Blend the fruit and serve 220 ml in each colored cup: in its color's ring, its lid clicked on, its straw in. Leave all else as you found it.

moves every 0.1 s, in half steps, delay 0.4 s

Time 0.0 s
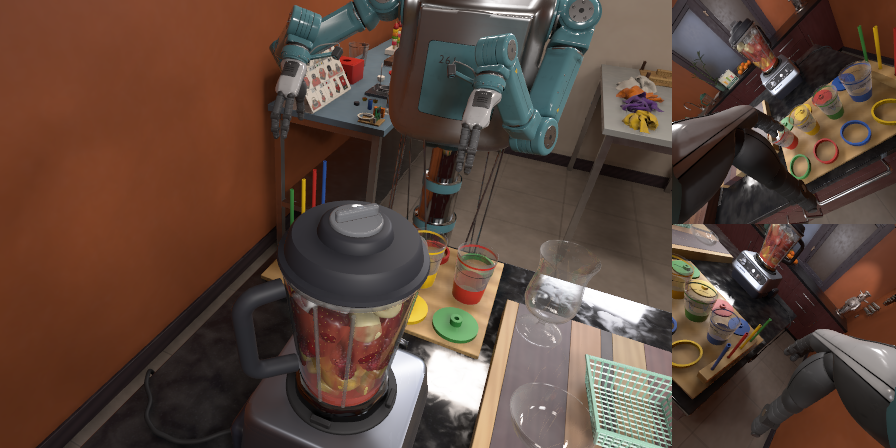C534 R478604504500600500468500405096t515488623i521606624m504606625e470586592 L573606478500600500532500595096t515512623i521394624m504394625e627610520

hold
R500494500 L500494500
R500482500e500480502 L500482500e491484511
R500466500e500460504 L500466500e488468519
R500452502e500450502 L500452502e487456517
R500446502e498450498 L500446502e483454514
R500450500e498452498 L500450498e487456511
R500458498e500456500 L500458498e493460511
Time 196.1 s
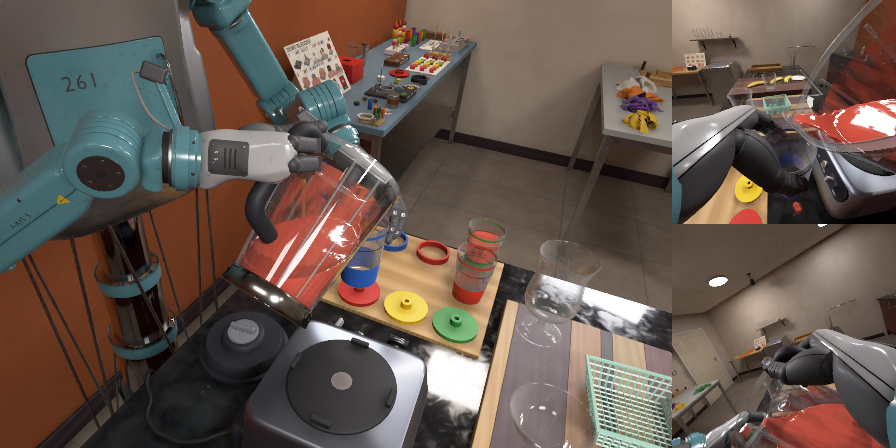C534 R495560377562534571578480442000t545553617i521540566m505540564e384589354 L513604400487579440402500522067t515493625i521412625m504412625e473592500

R507486509485500509500e520472476
R505486510487500507500e514476477
R501488506491500507500e513482485
R500490502493500507500e509488489
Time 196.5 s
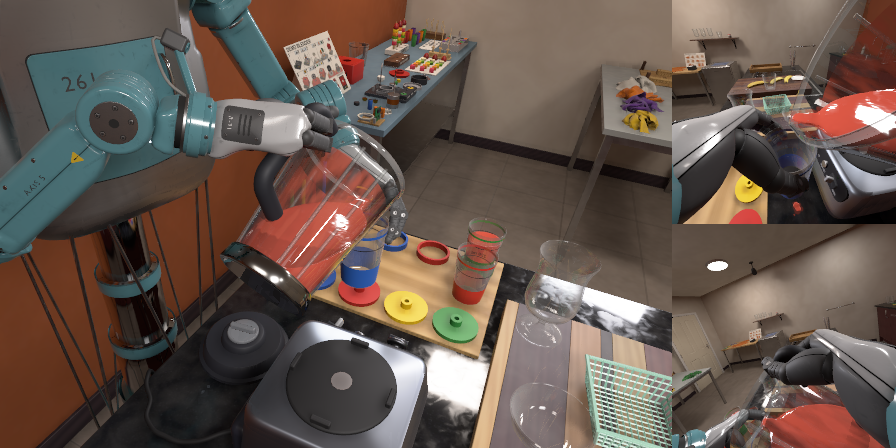C534 R497557381559546567580479443000t545553617i521540566m505540564e391584351 L513604400487579440402500522067t515493625i521412625m504412625e473592500

R500492502492500505500e505490491
R498494500e501494492
Re499496494
hold
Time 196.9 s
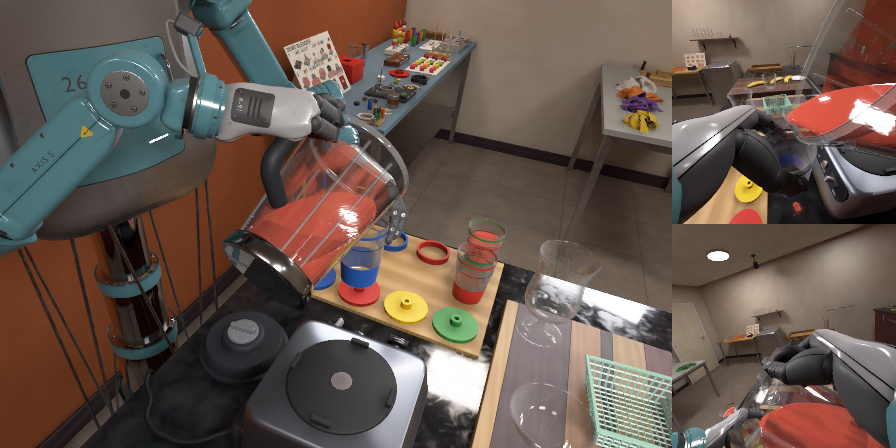C534 R499556382557552564581479444000t545553617i521540566m505540564e395580348 L513604400487579440402500522067t515493625i521412625m504412625e473592500

hold
hold
R498492502
R500492504492500505500
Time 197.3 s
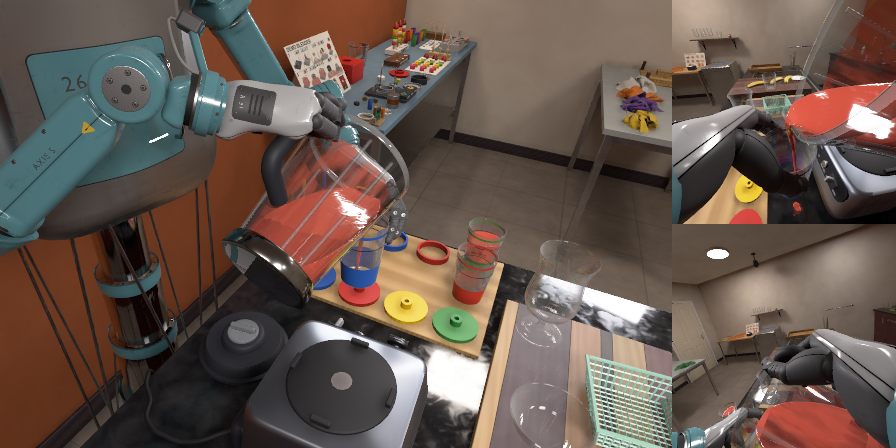C534 R499556382557552563581479445000t545553617i521540566m505540564e395580348 L513604400487579440402500522067t515493625i521412625m504412625e473592500

hold
R498492502492500505500e505488488
R498492502492500505500e504484482
Re505484484
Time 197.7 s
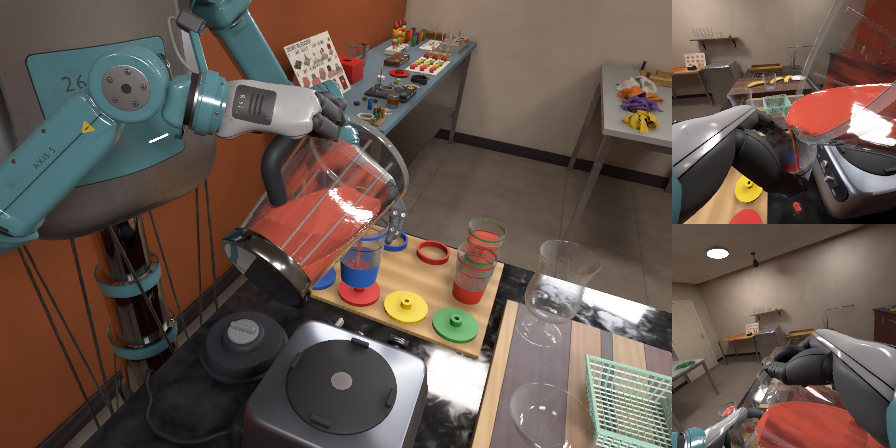C534 R499556383557553563581479445000t545553617i521540566m505540564e395580348 L513604400487579440402500522067t515493625i521412625m504412625e473592500

Re503488488
R498494500e501492492
Re503492492
hold
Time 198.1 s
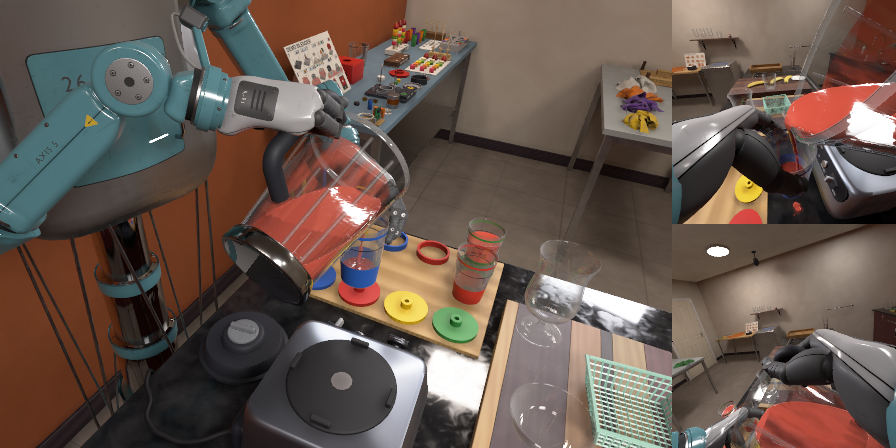C534 R499555383556554562581480445000t545553617i521540566m505540564e396578347 L513604400487579440402500522067t515493625i521412625m504412625e473592500

hold
hold
R498492502492500505500
R500492502
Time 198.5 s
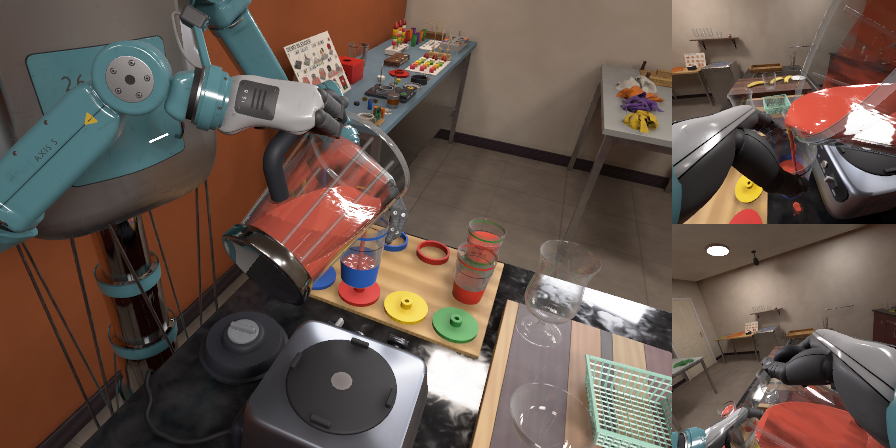C534 R499555383556554562581480445000t545553617i521540566m505540565e396578347 L513604400487579440402500522067t515493625i521412625m504412625e473592500

R500492504492500505500
R500492504490500505500
R500490502
R498492500492500505500
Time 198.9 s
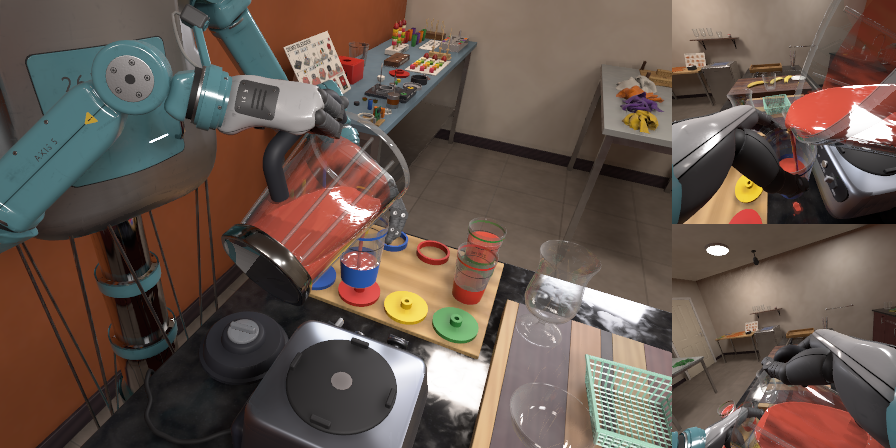C534 R499555383556555562581480445000t545553617i521540566m505540565e396577347 L513604400487579440402500522067t515493625i521412625m504412625e473592500

hold
R498494502
hold
hold
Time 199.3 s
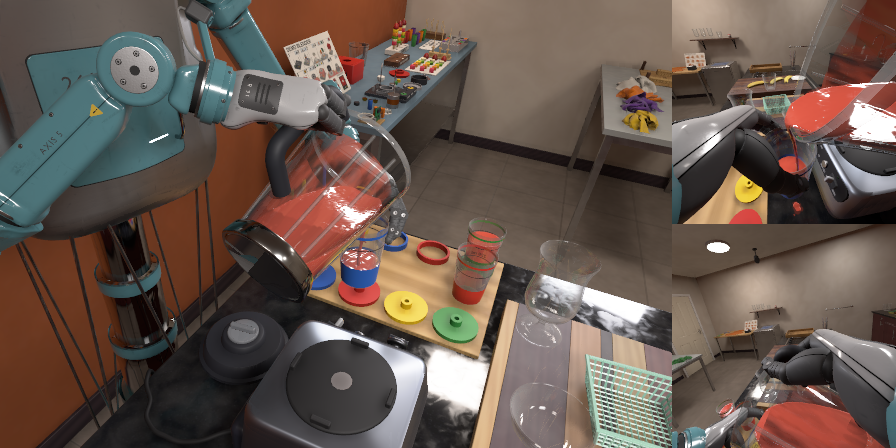C534 R500555384556557561581479445000t545553617i521540566m505540565e398576347 L513604400487579440402500522067t515493625i521412625m504412625e473592500

hold
R498492500492500505500e503488488
Re504480480
R500492502492500505500e504478480
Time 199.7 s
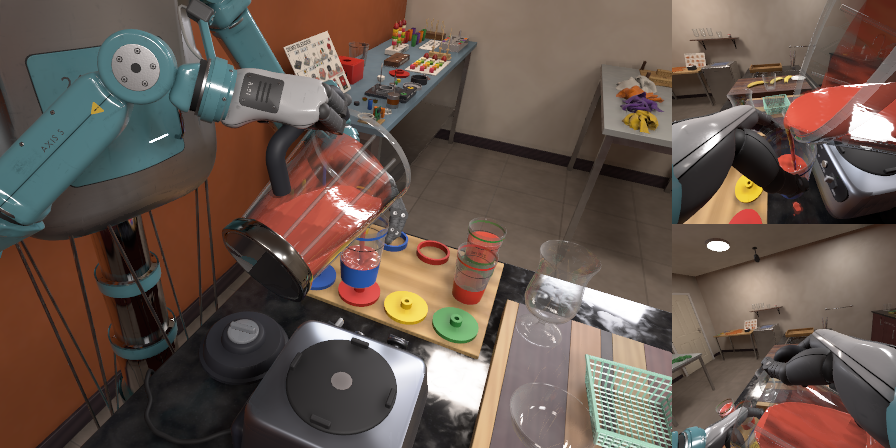C534 R500555384555557561581480445000t545553617i521540566m505540565e398576347 L513604400487579440402500522067t515493625i521412625m504412625e473592500

R500492504493500507500e504480480
Re507482485
R498492502492500505500 Lt500481499
hold
